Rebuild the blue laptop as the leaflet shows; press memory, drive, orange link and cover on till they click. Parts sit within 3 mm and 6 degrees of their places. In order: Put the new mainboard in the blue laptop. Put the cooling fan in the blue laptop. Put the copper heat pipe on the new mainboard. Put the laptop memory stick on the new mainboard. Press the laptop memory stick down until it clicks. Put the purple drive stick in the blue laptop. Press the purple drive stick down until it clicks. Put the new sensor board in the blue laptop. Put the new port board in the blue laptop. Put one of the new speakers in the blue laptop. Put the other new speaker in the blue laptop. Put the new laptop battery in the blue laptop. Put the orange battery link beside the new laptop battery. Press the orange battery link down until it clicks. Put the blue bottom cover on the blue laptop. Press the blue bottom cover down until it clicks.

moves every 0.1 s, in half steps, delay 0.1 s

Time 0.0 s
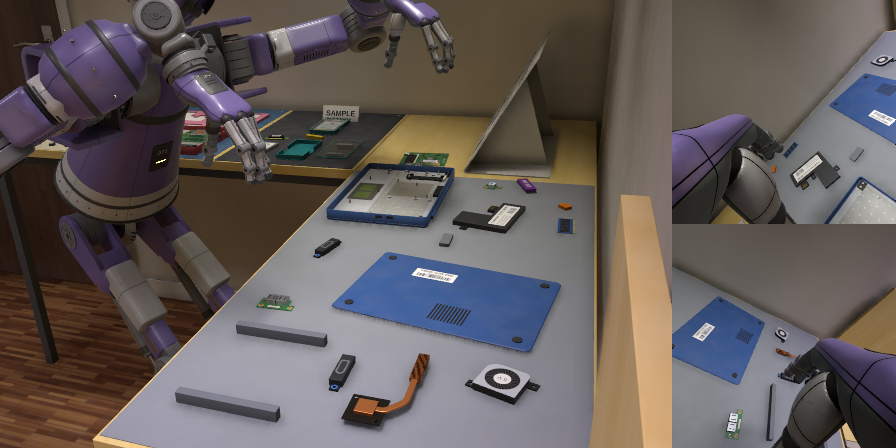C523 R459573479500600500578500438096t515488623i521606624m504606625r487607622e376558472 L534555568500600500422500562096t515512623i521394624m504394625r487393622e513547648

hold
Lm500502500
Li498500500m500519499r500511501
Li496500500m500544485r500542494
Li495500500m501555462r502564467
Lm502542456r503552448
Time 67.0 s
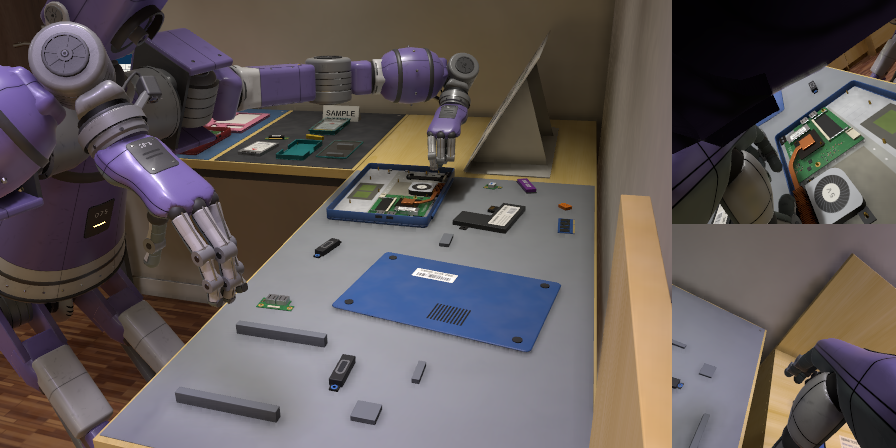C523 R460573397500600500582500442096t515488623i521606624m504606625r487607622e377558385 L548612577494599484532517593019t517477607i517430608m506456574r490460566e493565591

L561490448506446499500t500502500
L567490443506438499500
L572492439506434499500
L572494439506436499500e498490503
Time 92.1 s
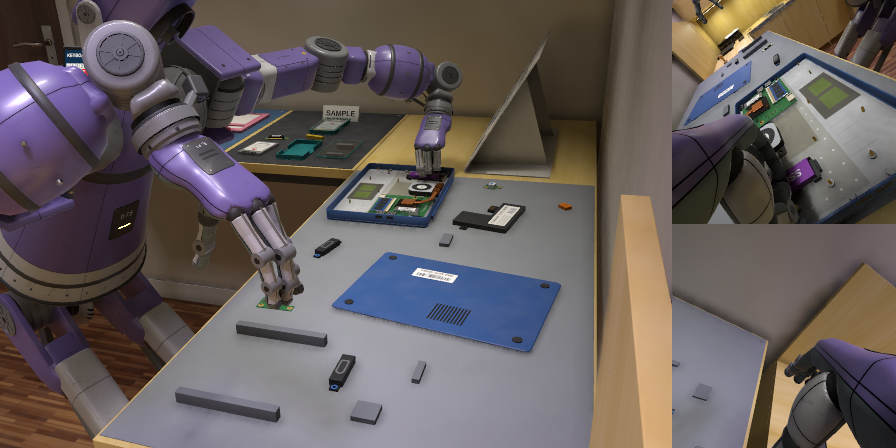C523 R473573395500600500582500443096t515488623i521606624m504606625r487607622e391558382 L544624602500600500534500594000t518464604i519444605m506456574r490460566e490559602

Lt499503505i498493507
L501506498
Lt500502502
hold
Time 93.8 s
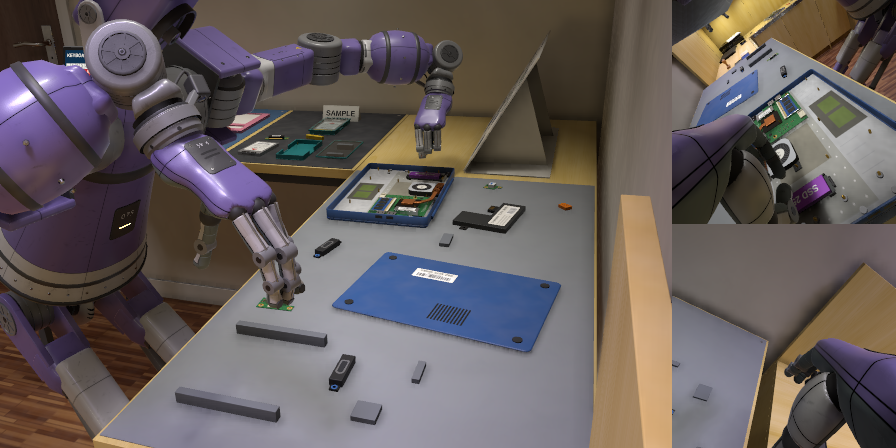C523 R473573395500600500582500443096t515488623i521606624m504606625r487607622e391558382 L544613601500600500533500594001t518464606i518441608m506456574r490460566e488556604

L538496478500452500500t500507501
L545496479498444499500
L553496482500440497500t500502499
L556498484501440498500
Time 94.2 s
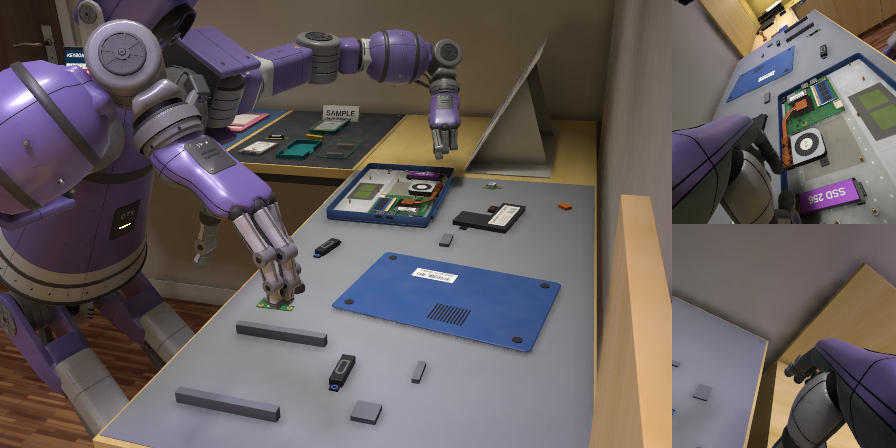C523 R473573395500600500582500443096t515488623i521606624m504606625r487607622e391558382 L553612597500600500497500600011t518472607i517434608m506456574r490460566e487555605

L559502484500442500500
L558506485498442499500
L556508484501442498500
L556508484501440498500
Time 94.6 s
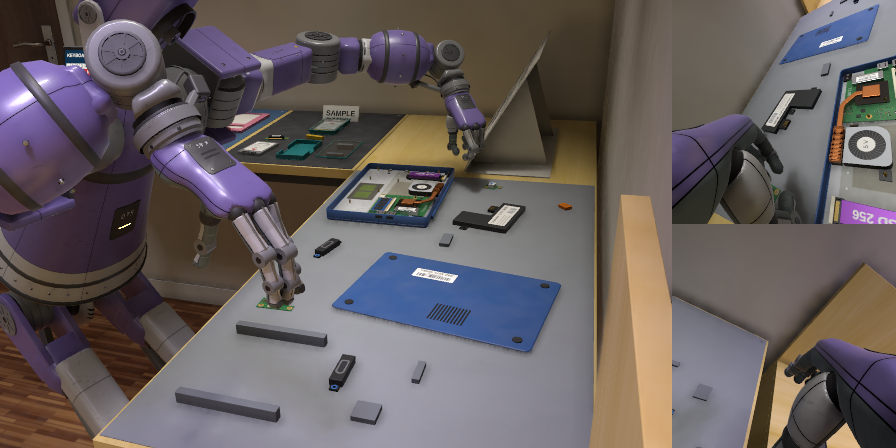C523 R473573395500600500582500443096t515488623i521606624m504606625r487607622e391558382 L565613594499600500455500589012t518472606i517434608m506456574r490460566e487555604

L556510482500440497500
L553516482500444497500
L539528487501458498500
L524538491501472498500
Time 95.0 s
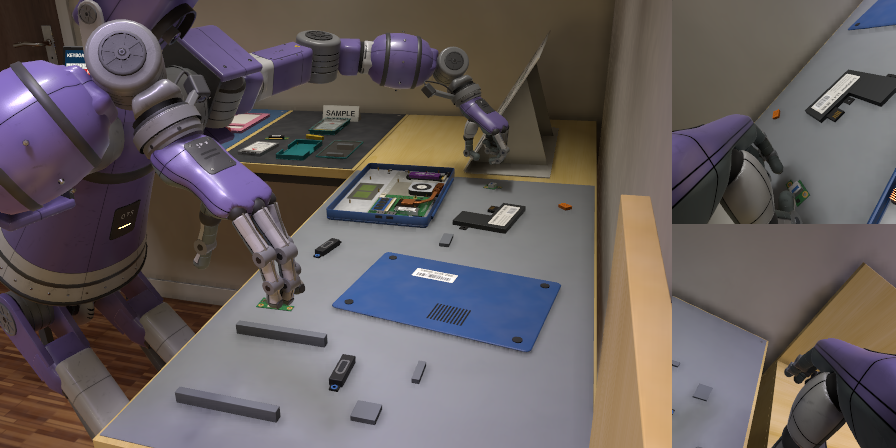C523 R473573395500600500582500443096t515488623i521606624m504606625r487607622e391558382 L577615590500600500423500563012t518472606i517434608m506456574r490460566e488556604

L511528496501486498500
hold
hold
hold
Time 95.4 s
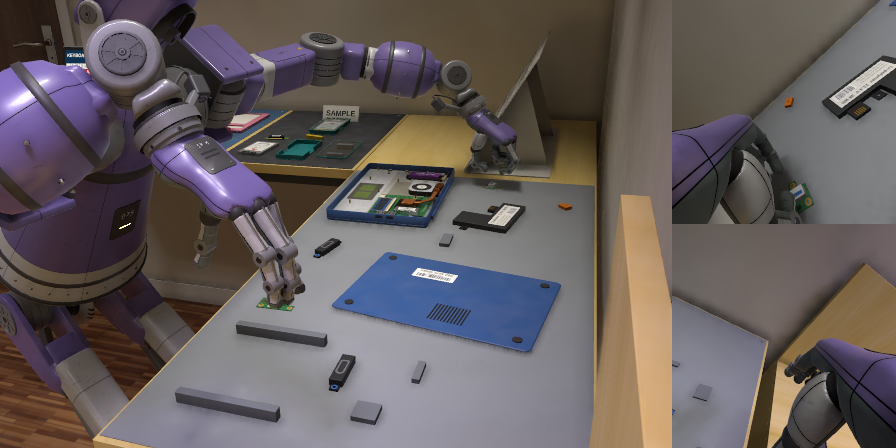C523 R473573395500600500582500443096t515488623i521606624m504606625r487607622e391558382 L579620589500600500417500556012t518472606i517434608m506456574r490460566e488557603

L500516500
L502532501499500502500
L502536501
L500530500
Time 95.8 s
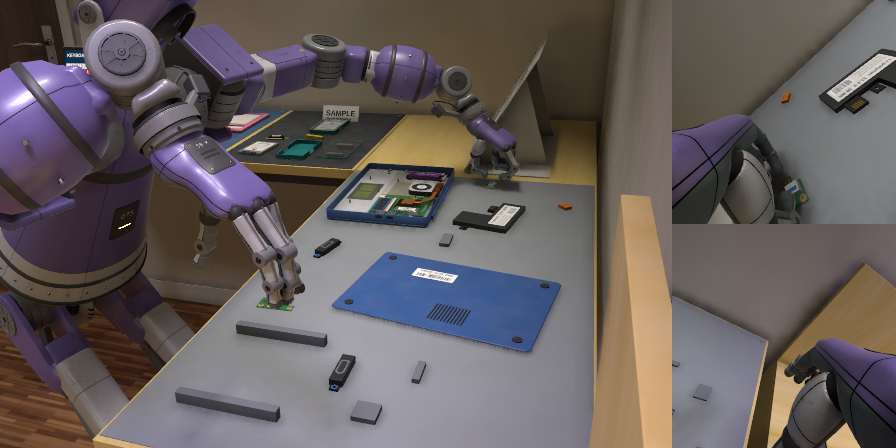C523 R473573395500600500582500443096t515488623i521606624m504606625r487607622e391558382 L579625590500600500417500556012t518472606i517434608m506456574r490460566e490558602

L498518499
hold
hold
Lt500497500i501503500
Lt500495500i501505500
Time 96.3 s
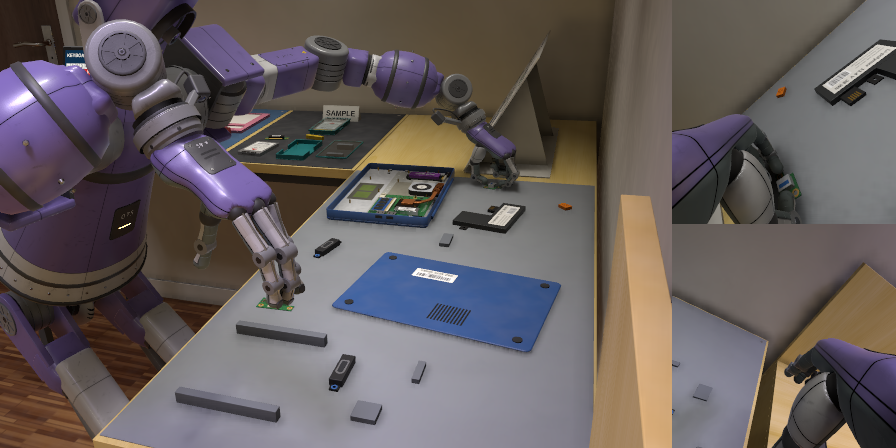C523 R473573395500600500582500443096t515488623i521606624m504606625r487607622e391558382 L579627589500600500417500556012t518472606i517434608m506456574r490460566e490559602

Li501505500
Li500505500
Lt500498500i500505500
Li500505500
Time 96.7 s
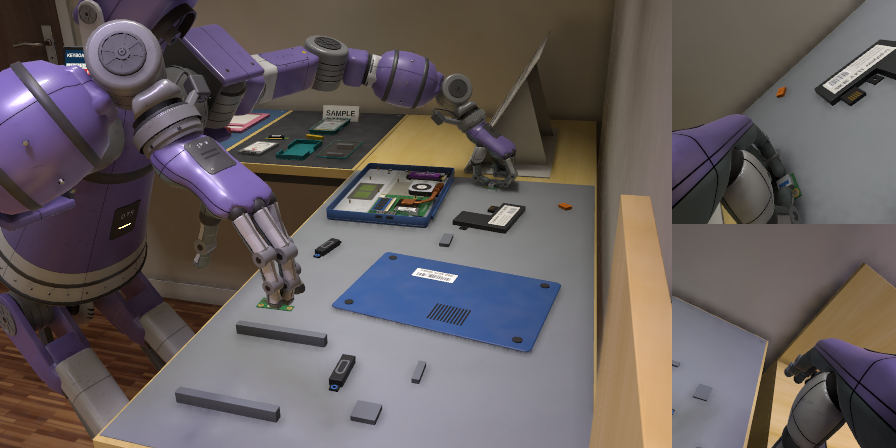C523 R473573395500600500582500443096t515488623i521606624m504606625r487607622e391558382 L579627589500600500417500556004t518467606i518441608m506456574r490460566e490559602

Lt500498500i501506500
Lt500501500i500501499
Lt500498498i501503497m500500499r500500499
Lt501493496i501506495m500500497r500500497
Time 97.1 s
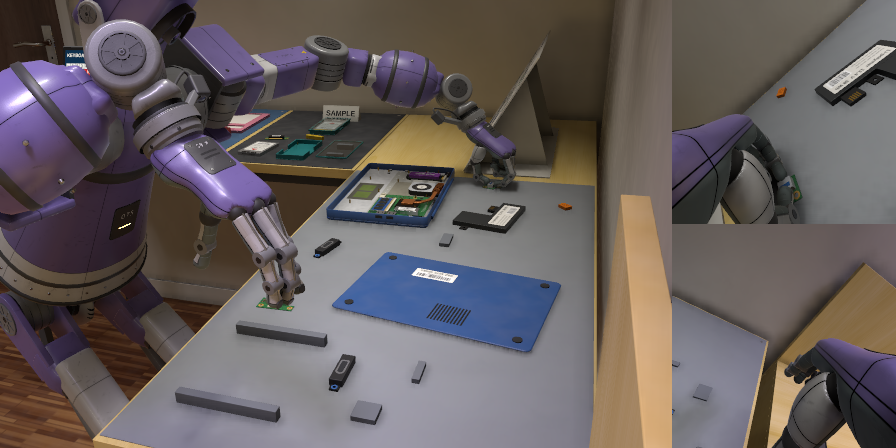C523 R473573395500600500582500443096t515488623i521606624m504606625r487607622e391558382 L579627589500600500417500556002t518467606i519443608m506456574r490460566e490559602

L500500500t501495497i501505497
L500496500t501494497i501506497m500500497r500500497
L500488500i501507497m500500497r500500497
L500478500t500493497i501508497m500500497
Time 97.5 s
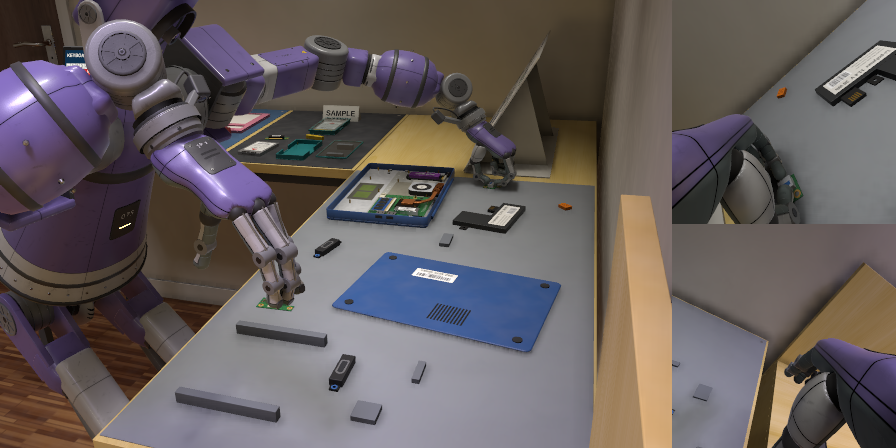C523 R473573395500600500582500443096t515488623i521606624m504606625r487607622e391558382 L579626590500600500417500556002t518466606i518443608m506456570r490460562e490558602

L500470500t500492496i502509496m500500497r500500497
L500462500t500490495i502510495m500500497r500500497
L500460500
L500472500m500500497r500499498
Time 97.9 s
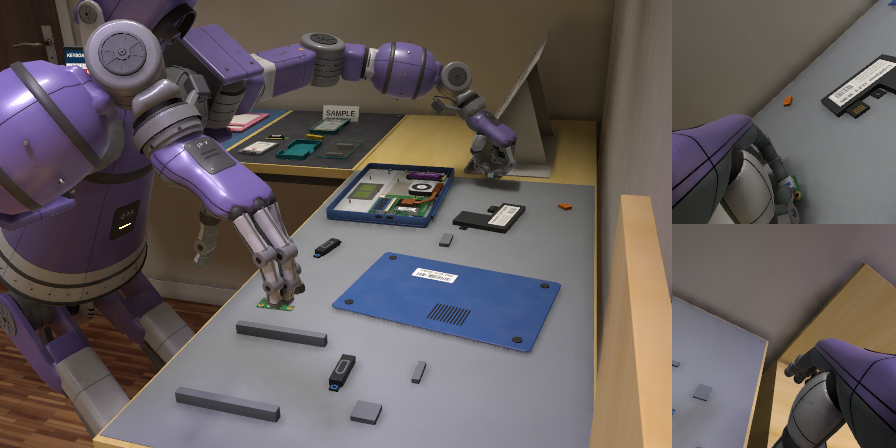C523 R473573395500600500582500443096t515488623i521606624m504606625r487607622e391558382 L579619590500600500417500556001t518466607i519444609m506456567r490460558e489556603

hold
Lm500500497r500499499
hold
Li502510494m500499498r500499499 B499500500
B492498500
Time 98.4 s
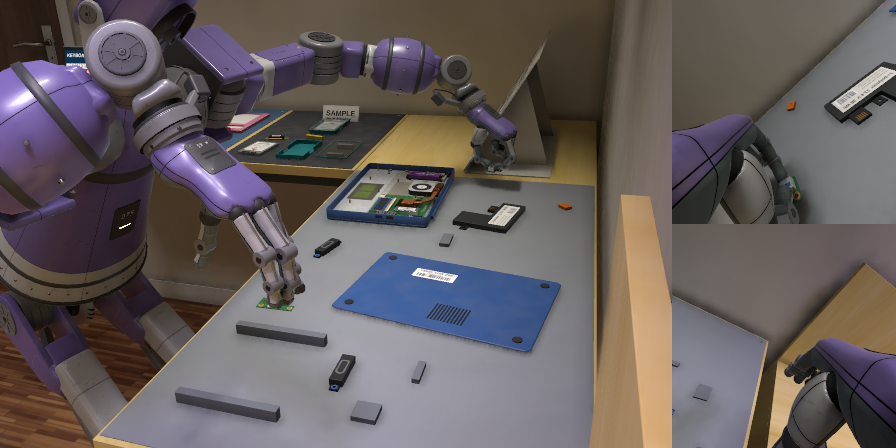C523 R473573395500600500582500443096t515488623i521606624m504606625r487607622e391558382 L579617590500600500417500556001t517466607i519444609m506456563r490458557e488556603

B478494500
B463491500
B452488499
B447486499
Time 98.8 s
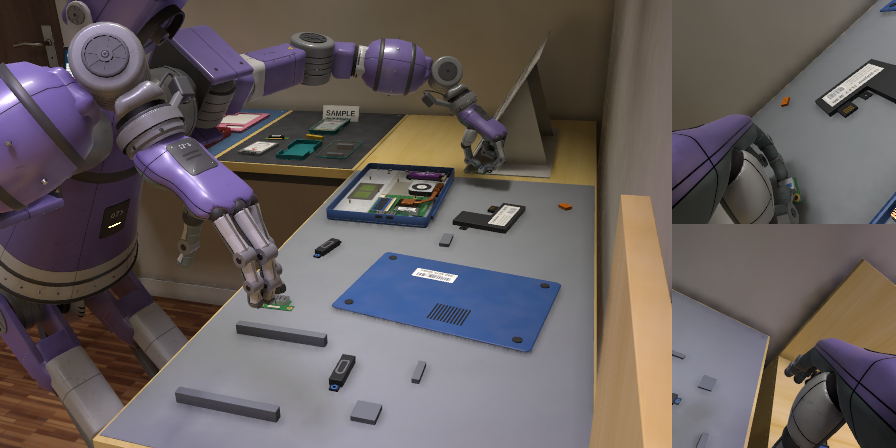C523 R463573399500600500582500443096t515488623i521606624m504606625r487607622e377558387 L568617593500600500417500556002t517466607i520444609m506455563r490458556e475556608

B446486499
B452488500
Lt502490494r499499499 B460490500
B475494500
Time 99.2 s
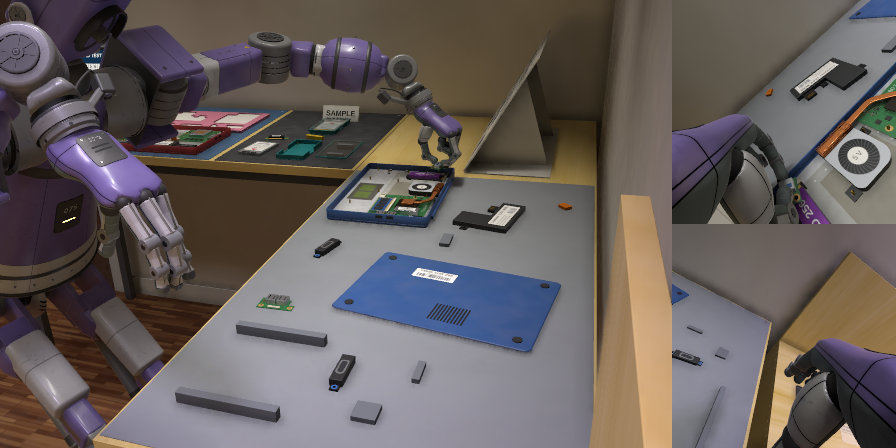C523 R441572407500600500582500443096t515488623i521606624m504606625r487607622e357558394 L547617601500600500417500556002t517466607i520444609m506455563r490458556e455556616

hold
L507506498502500501500
hold
hold
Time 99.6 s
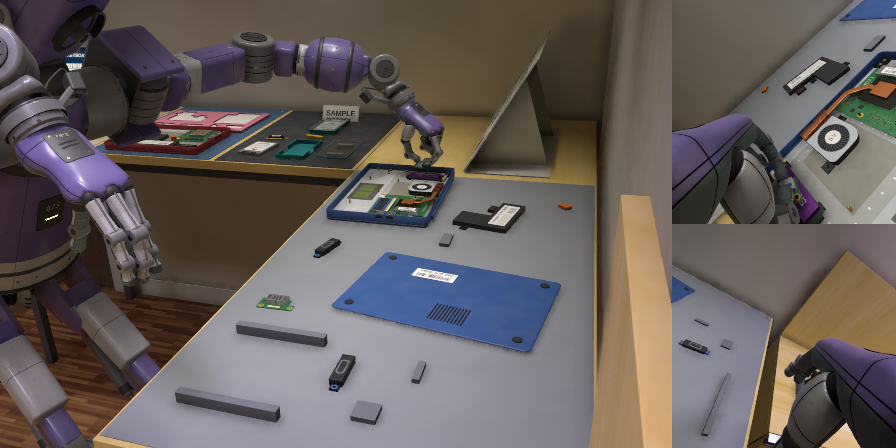C523 R438573408500600500582500443096t515488623i521606624m504606625r487607622e355558395 L544618602500600500417500556002t518466607i520444609m506455563r489457555e453556616

hold
hold
hold
L514498515500480500500
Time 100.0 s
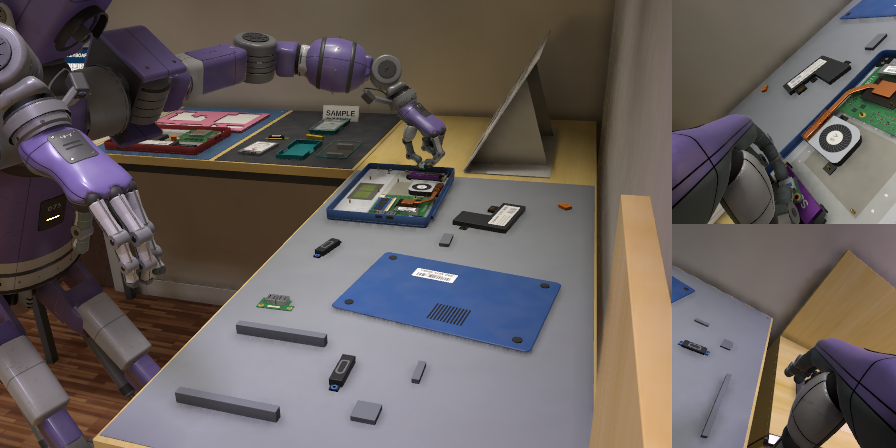C523 R438573408500600500582500443096t515488623i521606624m504606625r487607622e355558395 L544617602500600500417500556002t518466607i520444609m506455563r489457555e453556616

L527500530501462498500
L529512531501460498500
L522524524500470500500
L512518514500484500500
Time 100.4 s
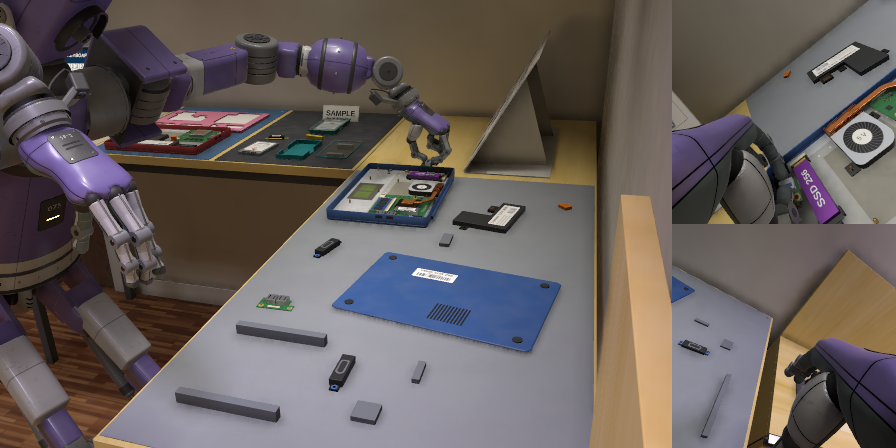C523 R437573408500600500582500443096t515488623i521606624m504606625r487607622e355558395 L548619608500600500407500536002t518466607i520444609m506455563r489457555e455557615

L504506505
L499500502501498498500
hold
hold
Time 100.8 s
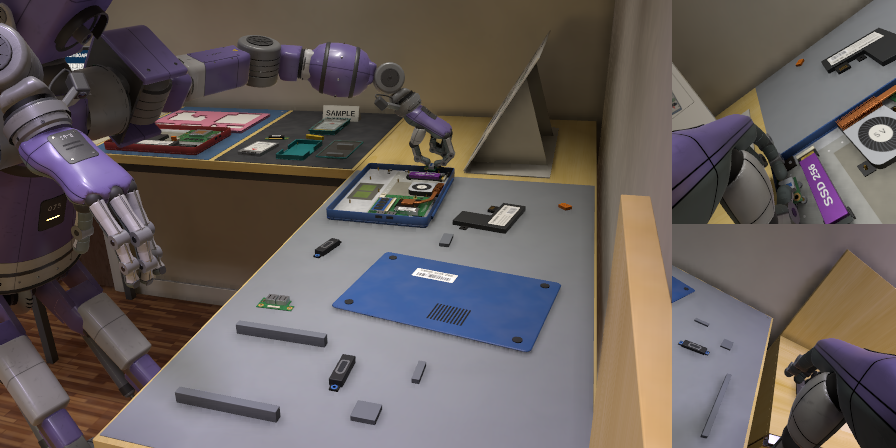C523 R437573408500600500582500443096t515488623i521606624m504606625r487607622e355558395 L549621609500600501405500531002t518466607i520444609m506455563r489457555e454557615

L502500501486498509500
L502500504471494516500
L505502504467494515500
L503502502472494514500
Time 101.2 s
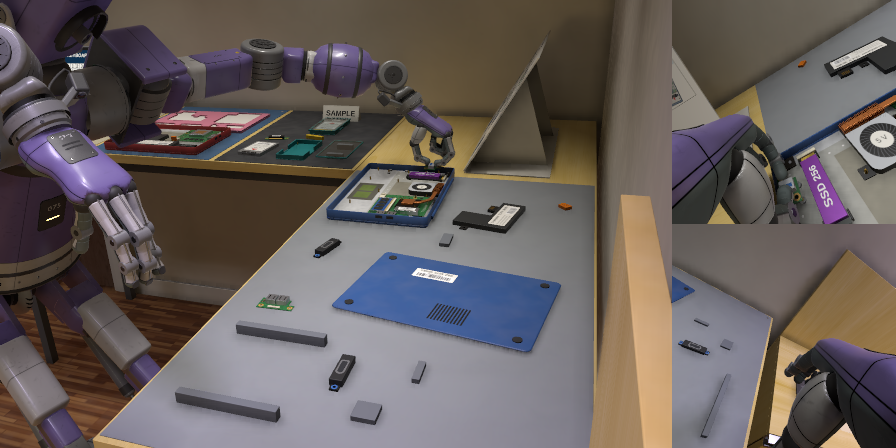C523 R437573408500600500582500443096t515488623i521606624m504606625r487607622e355558395 L549621609493599487404497528002t518466607i520444609m506455563r489457555e459562611

L500500500483496510500
hold
Lt503489494
hold
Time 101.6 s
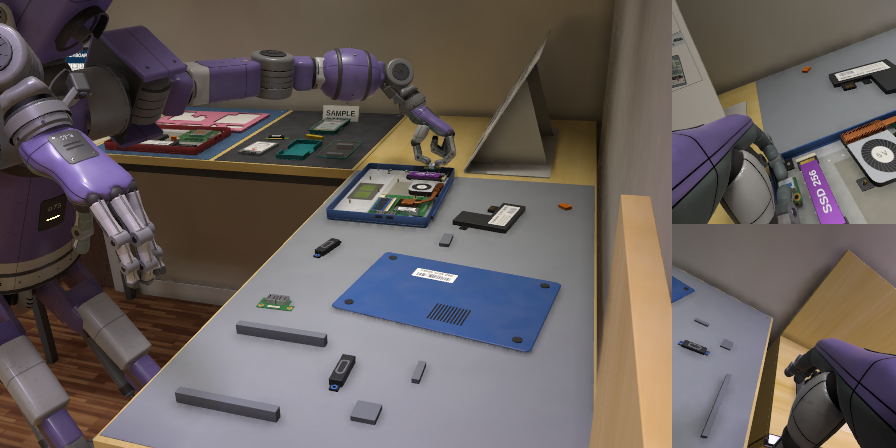C523 R437573408500600500582500443096t515488623i521606624m504606625r487607622e355558395 L549620609489596476404495527002t518466607i520444609m506455563r489457555e462564608

L502502501500500500500
L502506501499498502500
L500508500499496504500
L499510502499496504500
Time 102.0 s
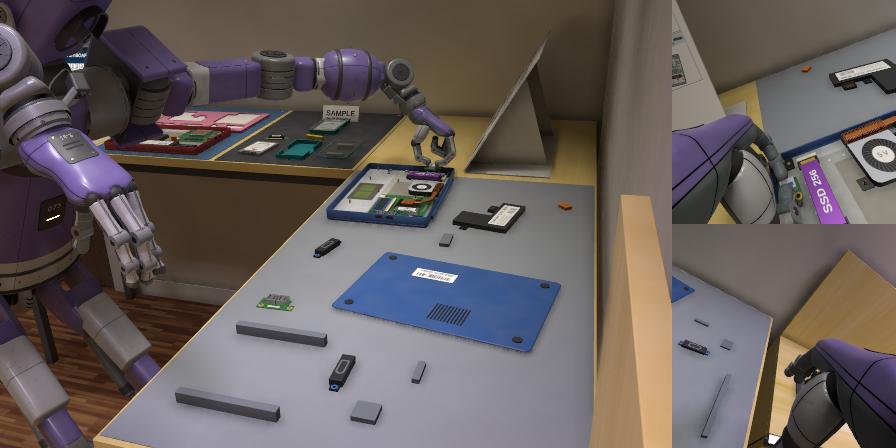C523 R437573408500600500582500443096t515488623i521606624m504606625r487607622e355558395 L549621609488596476404495526002t520466607i520444609m506455563r489457555e463565608

L500510500
L500510500
L500508500
L500500500t500490495
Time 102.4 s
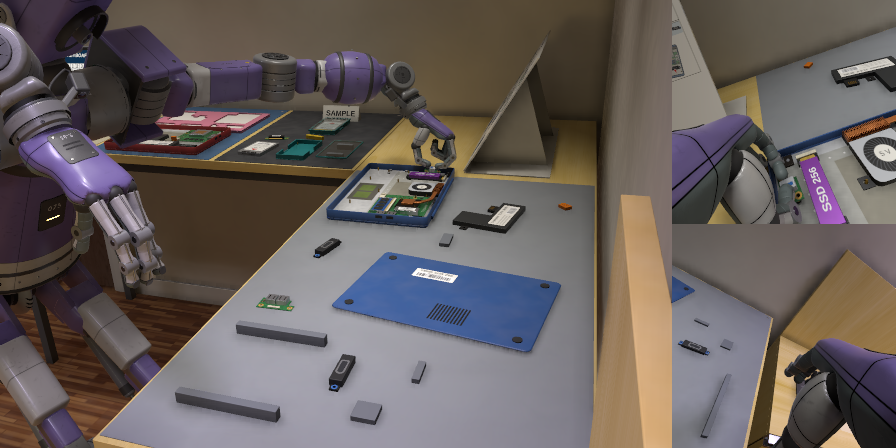C523 R437573408500600500582500443096t515488623i521606624m504606625r487607622e355558395 L549623609487596475403493525002t520466606i520443609m506455563r489457555e464566607

hold
hold
hold
hold
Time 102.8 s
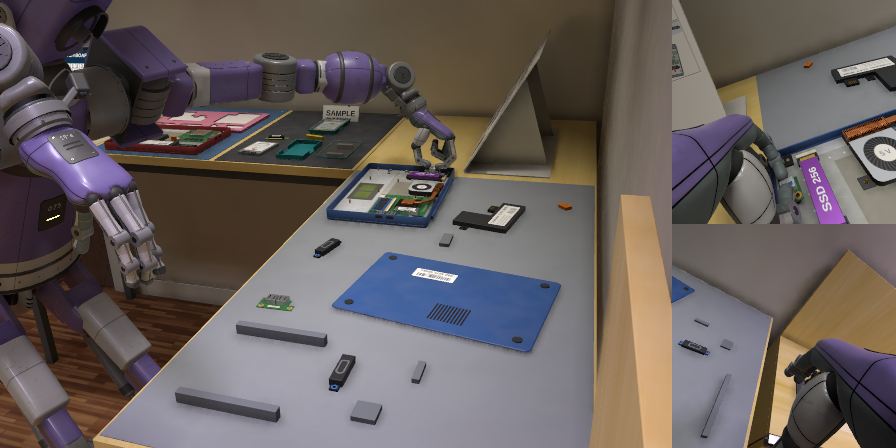C523 R437573408500600500582500443096t515488623i521606624m504606625r487607622e355558395 L549623609487596475403493525002t520466606i520443609m506455563r489457555e464565607

hold
Lt500491496
L500502500t500496498i500504498
Lt500501500i500499500
L500500500
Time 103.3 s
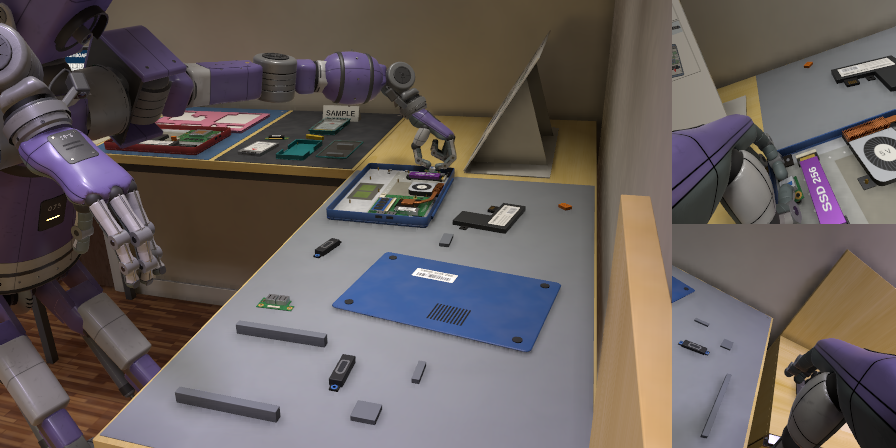C523 R437573408500600500582500443096t515488623i521606624m504606625r487607622e355558395 L549623609487596475403493525002t520466606i520443609m506455563r489457555e464566607

L500490500t500502500i500498500
L500482500501500498500t500501500i500499500
L500484500513500492500t499499500i499498500m500501504r500502504
L497494498525502486500t499497500m500501506r501503506
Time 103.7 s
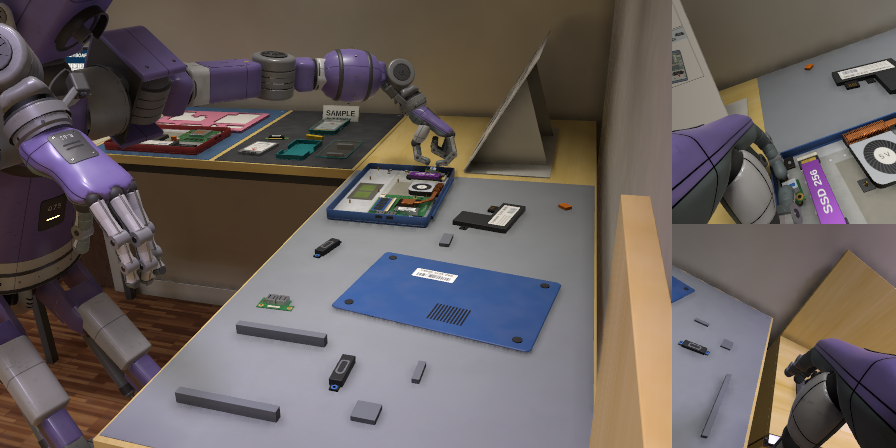C523 R437573408500600500582500443096t515488623i521606624m504606625r487607622e355558395 L549620609489597479403494524004t520467606i520442609m506455563r489457556e461563609

L494498495532502484500t498497500i499500499m500500506r501502507
L495498494530502483500m500500506r500501506
L498500496519502487500m500500506r500500504
Lm500500502r500500503
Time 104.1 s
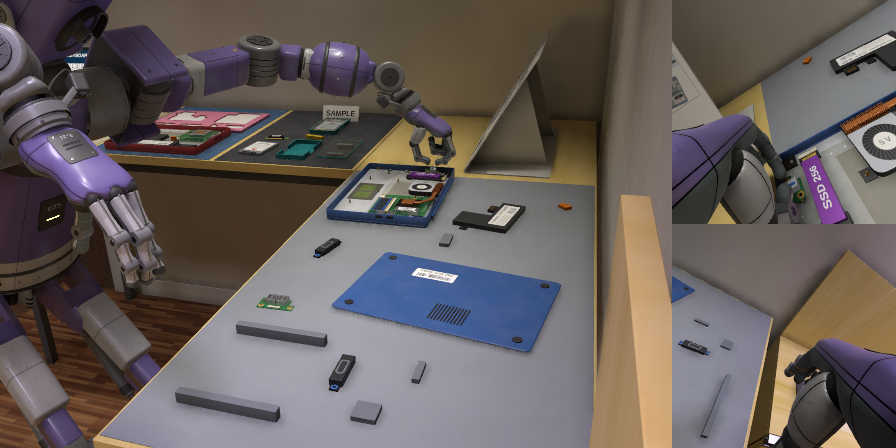C523 R437573408500600500582500443096t515488623i521606624m504606625r487607622e355558395 L549620609500600499403500525001t518465606i519441608m506456572r490460564e454557616

Lm500500502
Lm500500502
Lm500500502
L500504500
L500508500
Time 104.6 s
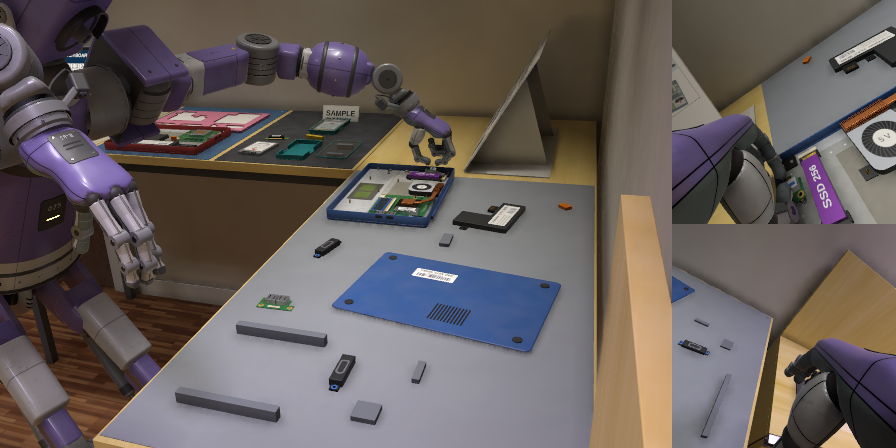C523 R437573408500600500582500443096t515488623i521606624m504606625r487607622e355558395 L549620609500600499403500525001t518464606i519441608m506456574r490460566e454557616

L500510500
L500510500
L500510500
L500510500
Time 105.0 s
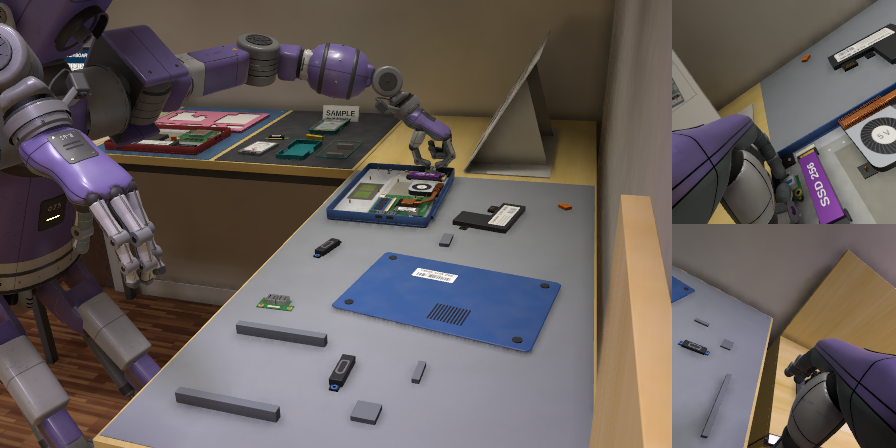C523 R437573408500600500582500443096t515488623i521606624m504606625r487607622e355558395 L549622609500600499403500525001t518464606i519441608m506456574r490460566e454557615

L500510500
L498512499
L498514499i499499502
L497518500
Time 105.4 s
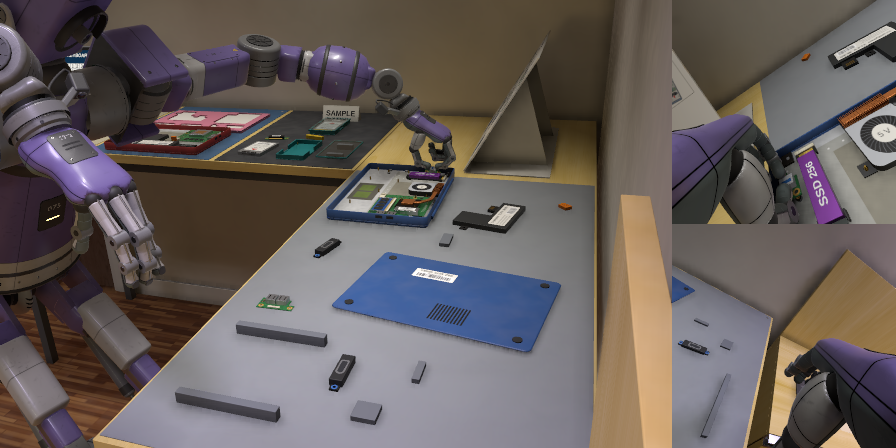C523 R437573408500600500582500443096t515488623i521606624m504606625r487607622e355558395 L549623609501600499403501525001t518465606i519442606m506456574r490460566e454558615

L497520500t500498499i499500501
L497524500t500494497i500503500m500500497r500500498
L497528500t501491496i501506499r500500497
L498530499m500500497
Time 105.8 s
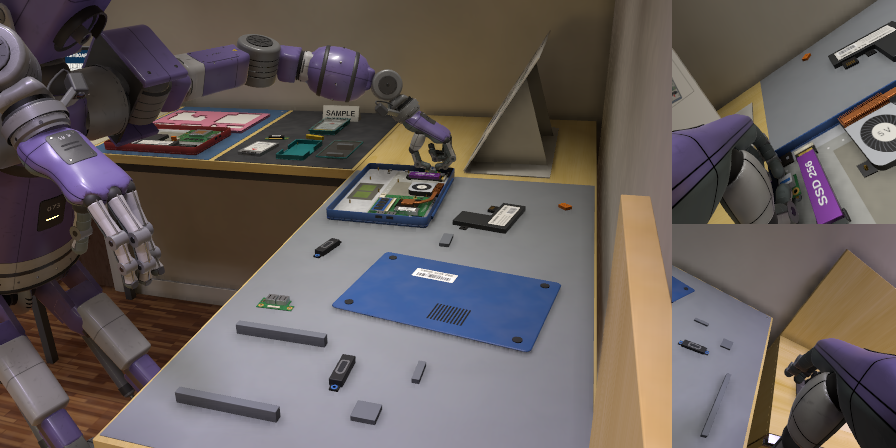C523 R437573408500600500582500443096t515488623i521606624m504606625r487607622e355558395 L549624609501600499403501525000t518465605i519443604m506456573r490460565e455558615

L498532499m500500497r500500497
L500534497m500500497r500500497
L503504500500500503500m500500497
Lm500500497r500500497
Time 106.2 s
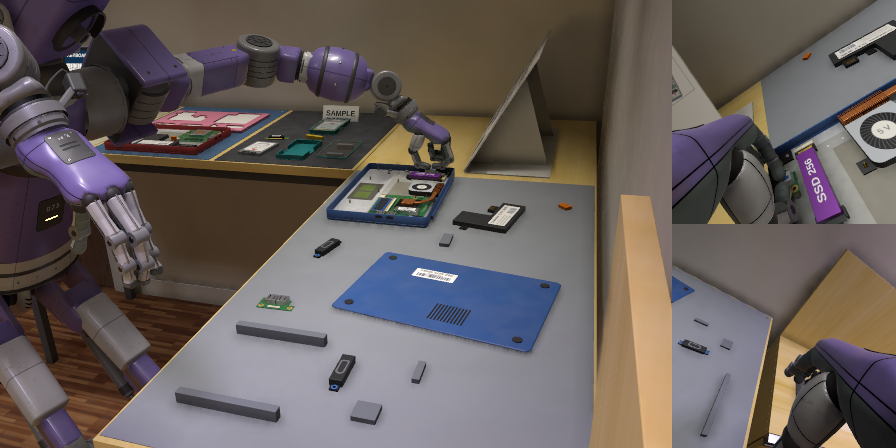C523 R437573408500600500582500443096t515488623i521606624m504606625r487607622e355558395 L549624609501600499403501524000t518463604i520448601m507456569r490459561e454558615

Lt501492497i500502502m500500497
Lt501491496i500502501m500500497r500499497
Lm500500497
L502504497t501491496i500502500r500499498
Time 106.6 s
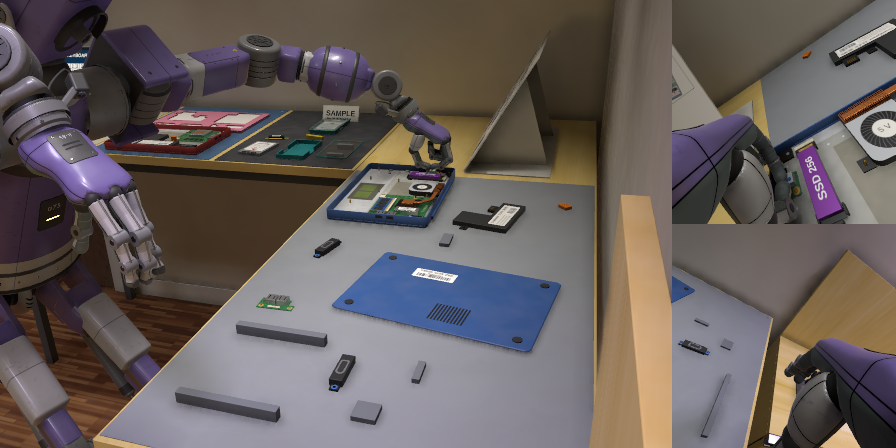C523 R437572408500600500582500443096t515488623i521606624m504606625r487607622e355558395 L549624610500600499403501524000t518462606i520449604m507456565r490459558e454558615

L501506496502502501500t501494498i500500502m500499498r500499499
L501514496t501495498i500498502r500499499
L502518494t500497499i499497503m500499500
Lm500500502r500500501
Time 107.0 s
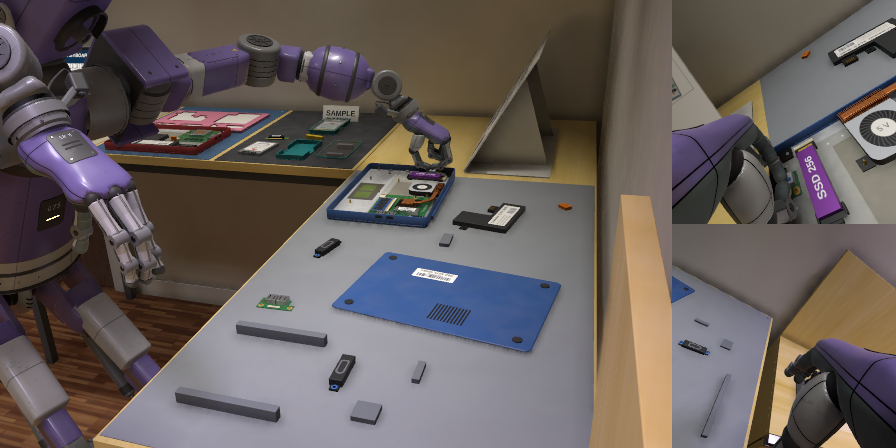C523 R437572408500600500582500443096t515488623i521606624m504606625r487607622e355558395 L549624610501600499403501524000t518462606i520449604m507455563r490458556e454558615

L502512494t500498500i499496504m500501503r500501503
L502498494m500501504r500501504
L502480494t500499500m500501504
L502464497m500500504r500501503
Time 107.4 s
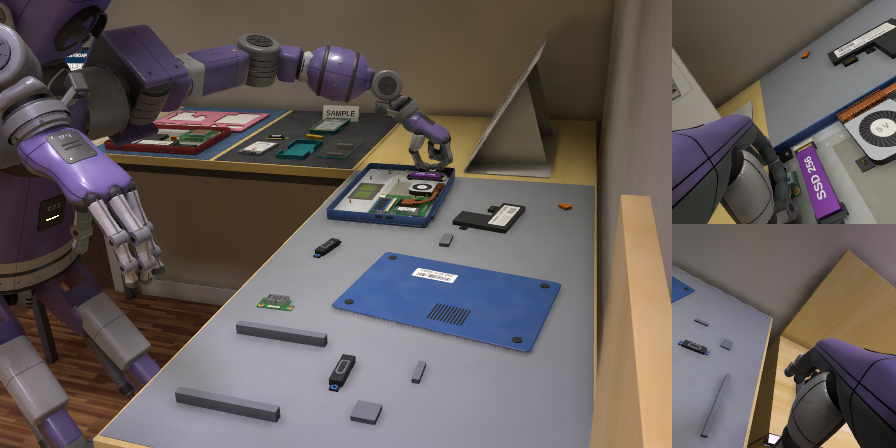C523 R437573408500600500582500443096t515488623i521606624m504606625r487607622e355558395 L549623609500600499403500525000t517462607i519447606m507456566r490459559e454557616

L500454500t500502500i499497501m500500506r500501506
L499450502t500504500i499496500
L500462500m500501503
L500482500i500498500m499500502
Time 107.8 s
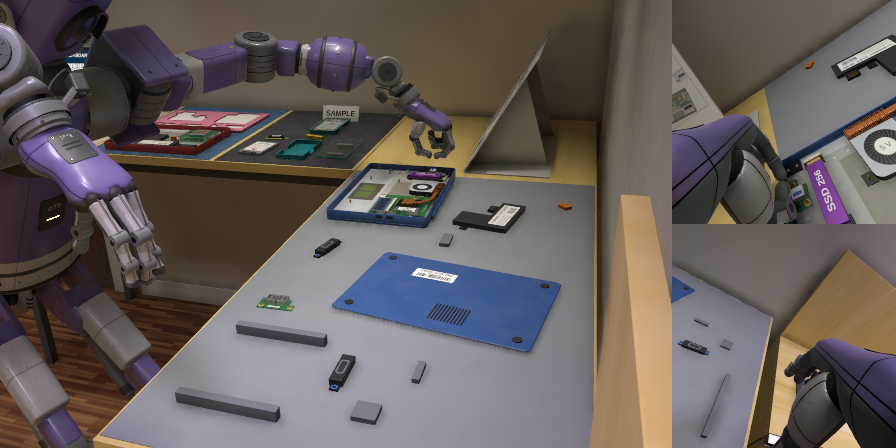C523 R437572408500600500582500443096t515488623i521606624m504606625r487607622e355558395 L549614609500600500403500525000t517463606i518442608m507456573r490460565e453555616

hold
L500500500
L489498482t500506501i499494500
L471494451t499511501i498489500
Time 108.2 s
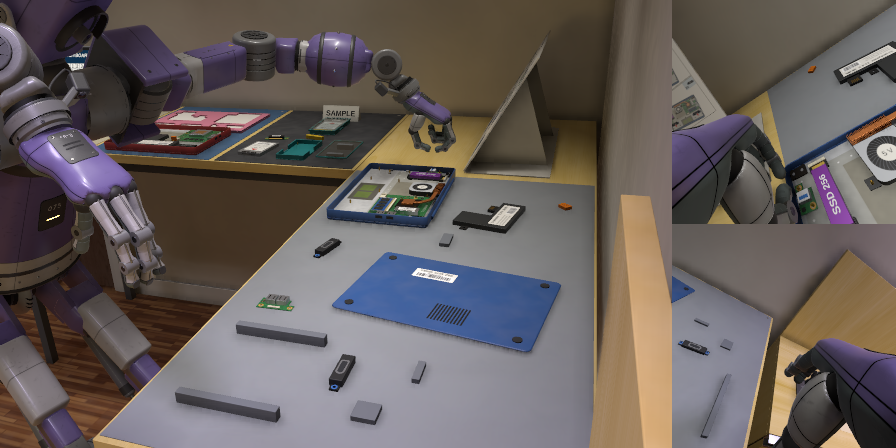C523 R437573408500600500582500443096t515488623i521606624m504606625r487607622e355558395 L549613609500600500403500525001t517465606i519441608m506457574r490460566e452554617

L453490423t499516502i498484500
L440488399500502500500t498513501i498487500
L435488390t498508500
L433490386t499503499
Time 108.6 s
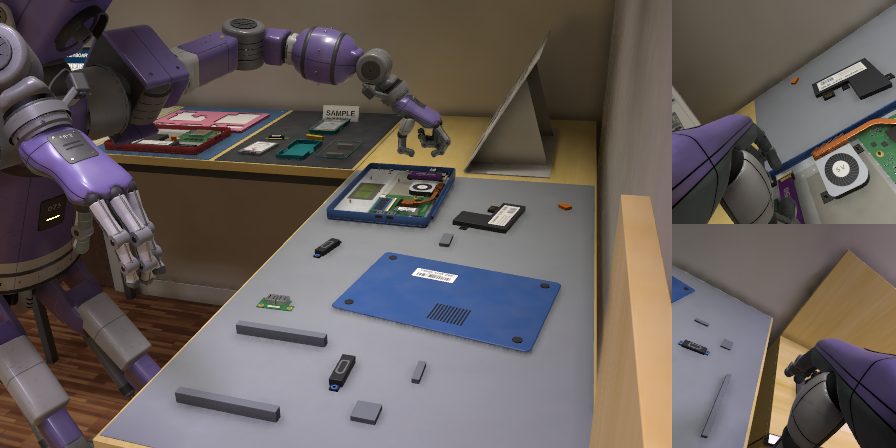C523 R437573408500600500582500443096t515488623i521606624m504606625r487607622e355558395 L538610591500600500403500526025t516481608i516425608m506456574r490460566e445546620

L433492386e490488503
L433494386499502502500t501501499e500500500
L434496384e514512495
L432498383e523522492
